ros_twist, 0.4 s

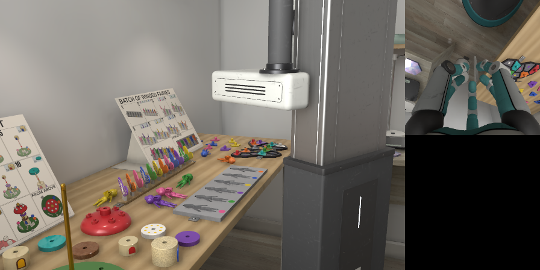R 248 -371 195, 0 0 -100, 100 9 0, 32, tips 0 -25 149, 24 -8 149, 14 19 149, -14 19 149, -24 -8 149. Base. Camera -652 801 407, 81 -55 -21, -57 -82 -2

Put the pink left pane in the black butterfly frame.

twist: {linear: {x: 0.000, y: 0.000, z: 0.000}, angular: {x: 0.00, y: 0.00, z: 0.00}}
gripper: {position: 0.158}
thumb: {thumb_x: 0.000, thumb_y: -0.123, thumb_z: -0.013}
index: {index_x: 0.153, index_y: -0.051, index_z: -0.043}
middle: {middle_x: 0.072, middle_y: 0.101, middle_z: -0.014}
ring: {ring_x: -0.074, ring_y: 0.099, ring_z: -0.014}
little: {little_x: -0.159, little_y: -0.053, little_z: -0.055}
cmd_vel: {linear: {x: 0.000, y: 0.000}, angular: {z: 0.000}}
